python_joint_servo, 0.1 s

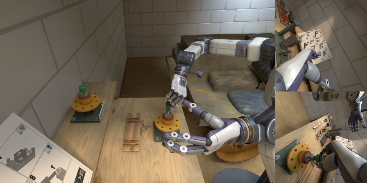R joints 75 51 -75 115 83 -49 -47, 534 -92 173, 53 7 -84, -13 99 0, 12, tips 15 28 124, 15 66 125, 7 45 63, -10 43 56, -22 42 51. L joints 24 24 -15 137 -12 -71 134, 566 207 370, 86 -49 15, -51 -84 15, 96, tips 15 12 123, 21 -106 124, 4 -106 125, -13 -107 122, -28 -104 102. Torso joints 665. Base. Camera 647 511 658, 4 -83 -56, -100 -2 -4
right.servo_j([1.302, 0.897, -1.302, 2.011, 1.443, -0.863, -0.819])
right.gripper.move(0.012)
right.move_thumb(0.015, 0.028, 0.124)
right.move_index(0.015, 0.066, 0.125)
right.move_middle(0.007, 0.045, 0.063)
right.move_ring(-0.010, 0.043, 0.056)
right.move_little(-0.022, 0.042, 0.051)
left.servo_j([0.421, 0.418, -0.267, 2.396, -0.209, -1.238, 2.337])
left.gripper.move(0.096)
left.move_thumb(0.015, 0.012, 0.123)
left.move_index(0.021, -0.106, 0.124)
left.move_middle(0.004, -0.106, 0.125)
left.move_ring(-0.013, -0.107, 0.122)
left.move_little(-0.028, -0.104, 0.102)
torso.move(0.665)
base.move(0.000, 0.000, 0.000)

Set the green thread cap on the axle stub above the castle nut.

right.servo_j([1.298, 0.899, -1.307, 2.016, 1.429, -0.861, -0.815])
right.gripper.move(0.000)
right.move_thumb(0.016, 0.041, 0.120)
right.move_index(0.018, 0.053, 0.121)
right.move_little(-0.021, 0.041, 0.051)
base.move(0.000, 0.000, -0.001)
